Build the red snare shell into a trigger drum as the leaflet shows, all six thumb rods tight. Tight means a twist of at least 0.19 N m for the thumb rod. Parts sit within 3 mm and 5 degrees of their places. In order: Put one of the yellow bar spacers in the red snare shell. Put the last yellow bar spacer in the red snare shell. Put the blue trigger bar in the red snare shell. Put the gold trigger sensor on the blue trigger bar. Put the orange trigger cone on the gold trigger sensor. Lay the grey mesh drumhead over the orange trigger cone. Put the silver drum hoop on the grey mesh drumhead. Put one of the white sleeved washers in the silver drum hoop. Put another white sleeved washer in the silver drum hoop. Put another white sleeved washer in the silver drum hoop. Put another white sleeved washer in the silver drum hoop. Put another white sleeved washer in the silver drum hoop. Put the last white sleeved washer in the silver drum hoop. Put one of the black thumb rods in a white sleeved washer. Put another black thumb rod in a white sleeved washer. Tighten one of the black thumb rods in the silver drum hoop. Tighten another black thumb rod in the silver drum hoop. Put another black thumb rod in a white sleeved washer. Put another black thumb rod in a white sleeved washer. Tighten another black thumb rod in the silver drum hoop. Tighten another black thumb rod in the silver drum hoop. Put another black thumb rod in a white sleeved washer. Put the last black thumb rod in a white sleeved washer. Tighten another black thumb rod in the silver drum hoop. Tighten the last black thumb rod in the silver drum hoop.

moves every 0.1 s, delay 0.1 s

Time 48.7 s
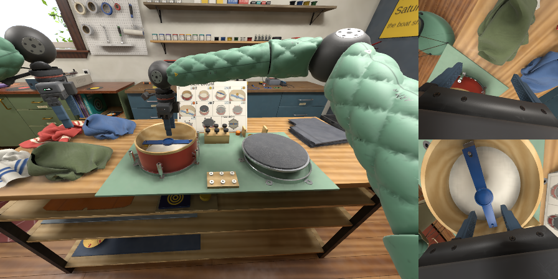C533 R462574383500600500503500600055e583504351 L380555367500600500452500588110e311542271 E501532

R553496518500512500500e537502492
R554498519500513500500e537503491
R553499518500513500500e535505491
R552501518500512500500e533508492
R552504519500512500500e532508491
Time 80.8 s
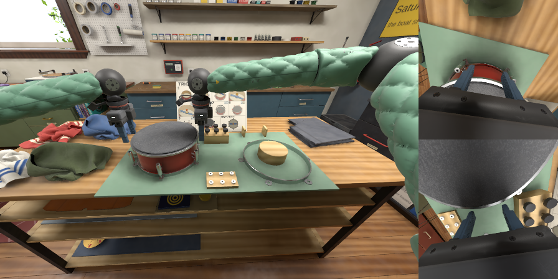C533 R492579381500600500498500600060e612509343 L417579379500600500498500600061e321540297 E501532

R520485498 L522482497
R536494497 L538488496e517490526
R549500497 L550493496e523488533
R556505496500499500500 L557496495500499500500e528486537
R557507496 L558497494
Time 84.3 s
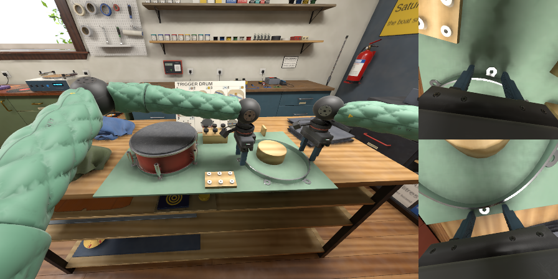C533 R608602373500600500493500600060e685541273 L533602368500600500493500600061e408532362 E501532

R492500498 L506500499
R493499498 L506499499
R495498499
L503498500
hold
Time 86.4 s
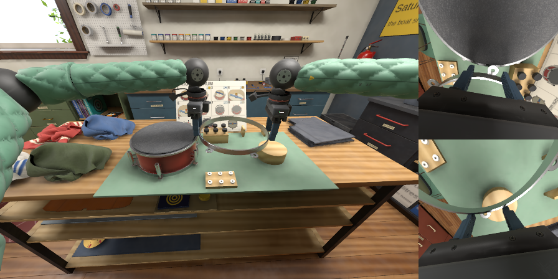C533 R557572370501600500516500599061e665517301 L486572380499600500515500599061e368523343 E501532

R444496495500505501500e464486536 L455496509500506499500e470512481
R445497495500505501500e461487535 L456497508500506499500e471513482
R444497496501505502500e460487534 L456497508500506499500e473512481
R443496496501505502500e457487534 L455497508500506499500e473512480
R444497496501505501500e456489533 L456498508500506499500e476512481
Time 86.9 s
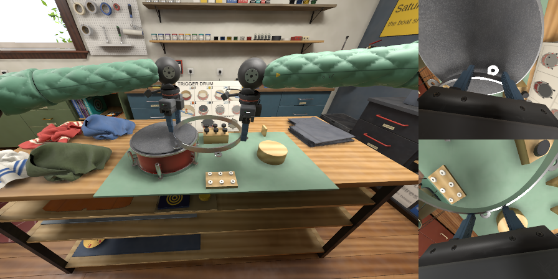C533 R531572368501600500527500596061e648508317 L462572386499600500526500597061e351528331 E501532

R445497496500505501500e455490531 L457497508500506499500e478511481
R445497496500505502500e454491529 L458497508500506499500e480511482
R444497496501505502500e452492528 L457497508500506500500e481511481
R445497496501505502500e451493527 L458497508500506500500e483510482
R448497496501505502500e453495524 L461497507500505499500e485509484
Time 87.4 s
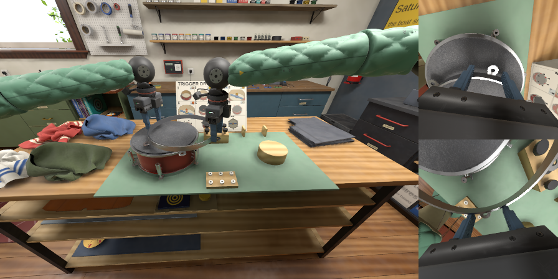C533 R504572366501600500537500593061e627500330 L437572391499600500536500593061e338533319 E501532

R455496497501504502500e458496520 L468496506500505499500
R466497498501503501500 L477497503
R477497499 L487497501500502500500
R485497500500501502500 L494497500
R489497500 L498497499500501499500
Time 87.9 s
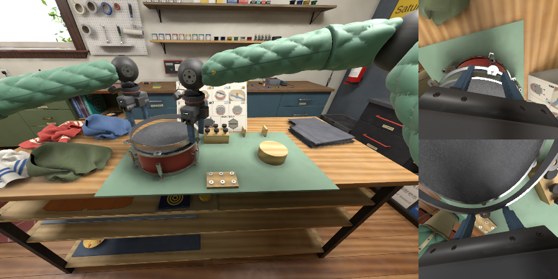C533 R488572365502600500543499590061e610496338 L423572395499600501542500591061e331536311 E501532

hold
hold
hold
L505497497
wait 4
R498501499 L506502497
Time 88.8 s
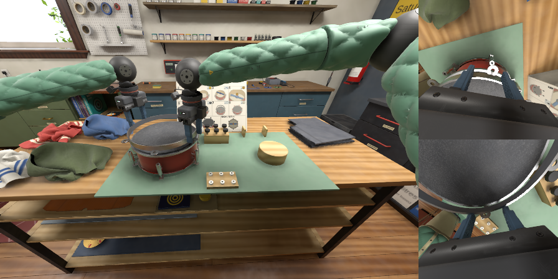C533 R486572365501600499543500590061e608497339 L421572395499600501543500590061e330536310 E501532

R498505499501500501500 L507506498
R498507499 L507507498
R498505500 L506505497
R497504500 L505504497499500499500
R497503500 L505504497
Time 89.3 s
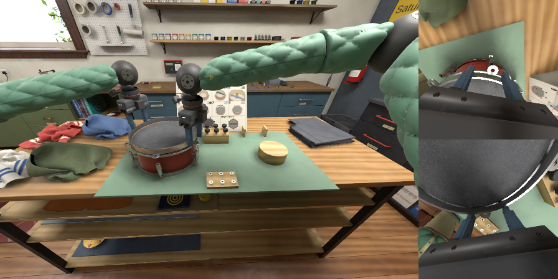C533 R487576365501600500544500590061e608498339 L422576395499600501543499590061e330538310 E501532

R497501500
hold
hold
R500497499 L502498499
R503497497 L499498500
R506497496 L496498501
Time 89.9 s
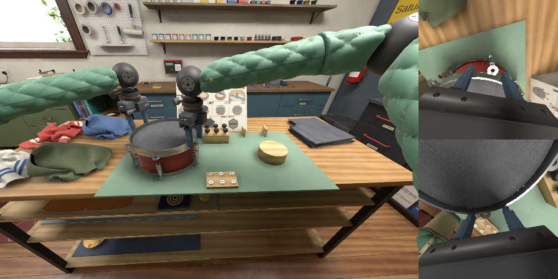C533 R487577365501600500544500590060e608499340 L422577395500600500543500590061e330539310 E501532

R507497497500500501468 L495497501500500500468
R504490498 L497490500
R503483498e499495497 L501483498
R503480497 L511479491e506492506
R506484496 L522480481e507490507
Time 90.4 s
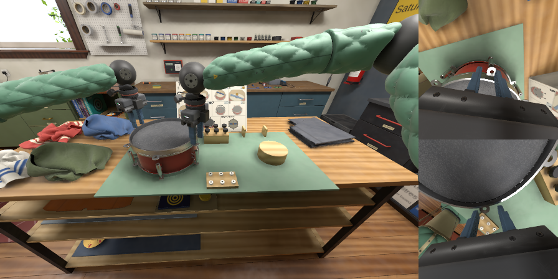C533 R488573364500600500544500590031e611497338 L420574396500600500543500590029e330538310 E501532

R512496493 L534485473e508491509
R519508490 L541489467500501500500e511492512
R527520486 L545492464
R534526482500501500500 L545493463
R537529480 L544493464
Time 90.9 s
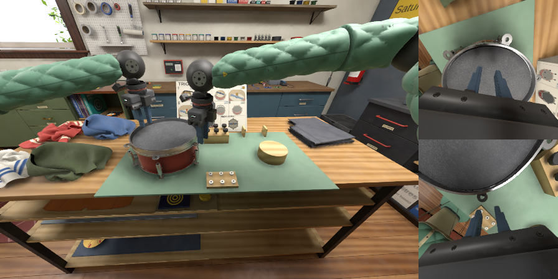C533 R496574360500600500544500590028e618497334 L437567382500600501544499590029e334532314 E501532

R538530479500501500500 L543493464e517489517
R538530479 L544494463e518488518
R535528480500501500500 L544494463499501500500e521487520
R528523484 L545494463
R519516489 L543493465
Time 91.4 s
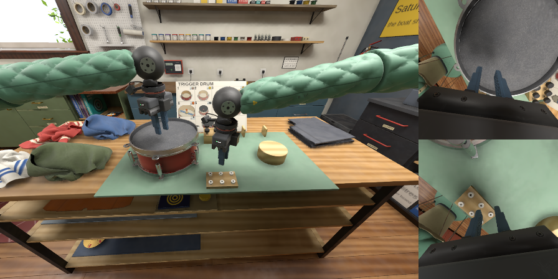C533 R515590350500600500545500589028e636506328 L459565363500600501545500589029e342526322 E501532

R512510493 L541494466500501499500
R507506496 L538495468e527488520
R504502497e500502500 L528495475
R502500498 L518496484
L509497491
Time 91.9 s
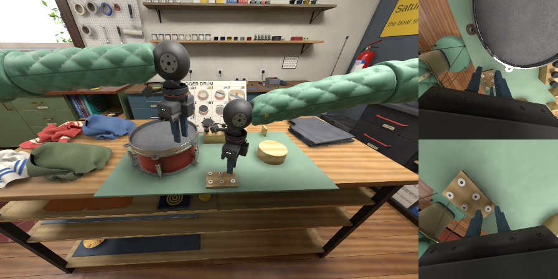C533 R520596346500600500546500589028e640510325 L478562347500600501546500589029e354518331 E501532

hold
hold
hold
L500499499
hold
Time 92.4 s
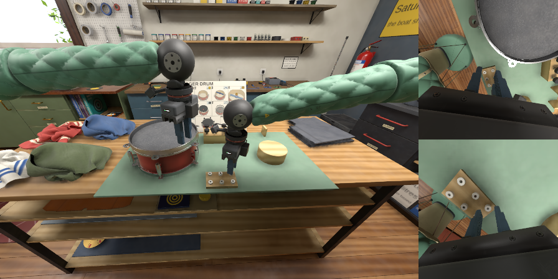C533 R521596346500600500546500589028e641509325 L481562345500600500546500589029e356517332 E501532

R501499498 L501499499
hold
R501500499 L501499499
L501499499
R500499499
hold
R500501499
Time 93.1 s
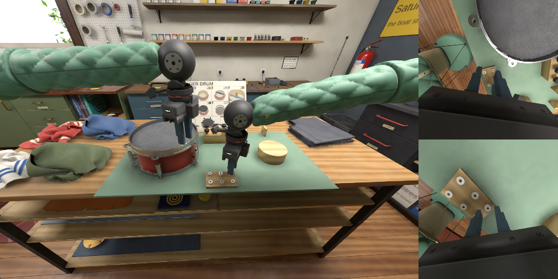C533 R521596346500600500546500589028e641509325 L481562345500600500546500589029e356517332 E501532

R500506499
R500510499
R500510499
R500507499
hold
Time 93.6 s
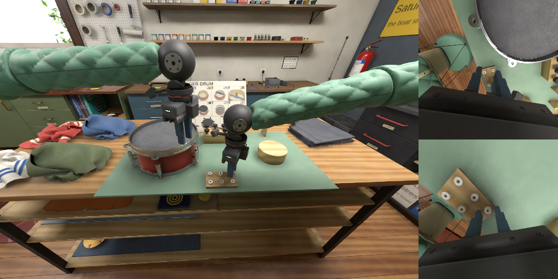C533 R521600346500600500546500589028e641511326 L481562345500600500546500589029e356517332 E501532

hold
R500499499500500500472
hold
hold
hold
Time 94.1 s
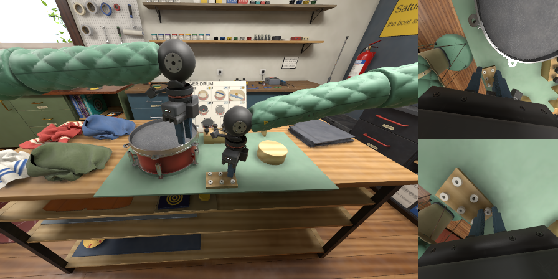C533 R521601346500600500546500589015e640512326 L481562345500600500546500589029e356517332 E501532

hold
hold
R501491499
R503483499
R512478499
R523476500500501500500e521495479 L501500499
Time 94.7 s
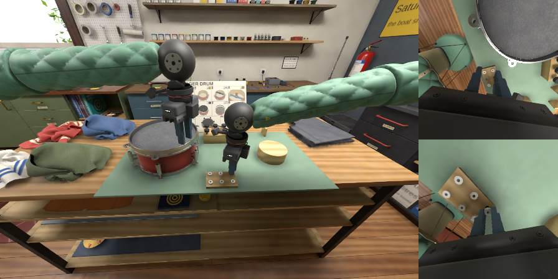C533 R522597346500600500546500589014e641511325 L481562345500600500546500589029e356517332 E501532

R537477501 L504505499
R546479502 L509513499
R547483502 L515524500
R543486502500501499500e531510468 L520533501e519514520
R532489501e521506476 L523540501500501500500e522516522
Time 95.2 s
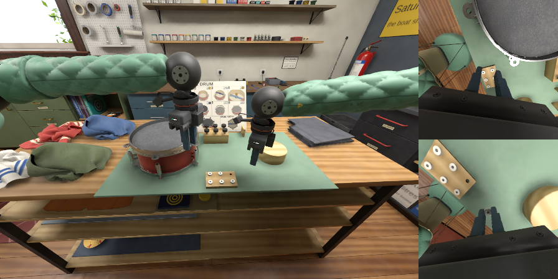C533 R542587347499600500546500589014e658512308 L485570346500600500546500589029e359520336 E501532

R520492500e513504485 L523542501e524519523
R508496500 L521540501e523520521
L520537500
L515529500
L511520500
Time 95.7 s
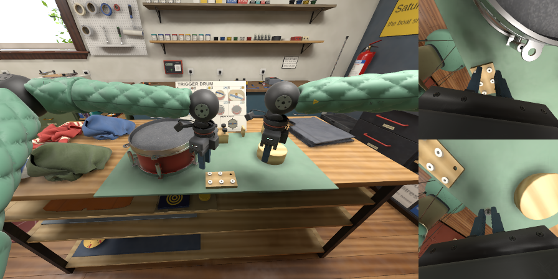C533 R550585348500600500547500588014e665514300 L497591346500600500547500588029e370527346 E501532

R499498498 L506511499
L503506499
L501503499
L500501499
hold
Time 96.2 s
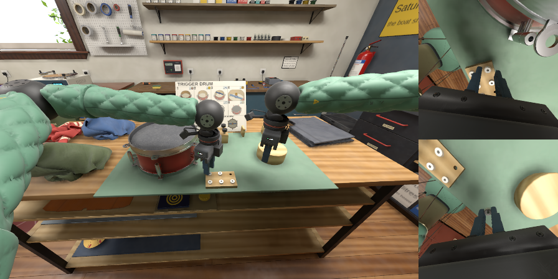C533 R550585347500600500547500588014e665514300 L500596346500600500546500589029e374531349 E501532

hold
hold
hold
R498498499
L498498499
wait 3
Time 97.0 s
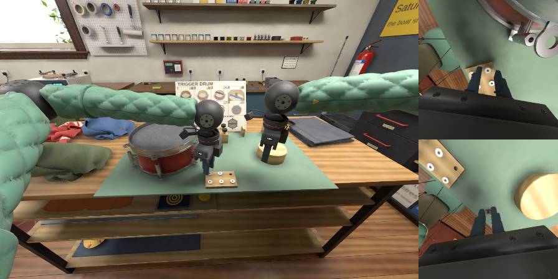C533 R549584347500600500547500588014e665514300 L499596346500600500546500589029e374531349 E501532

L499504499
L499509499
L499511499
L499509499
L499505499
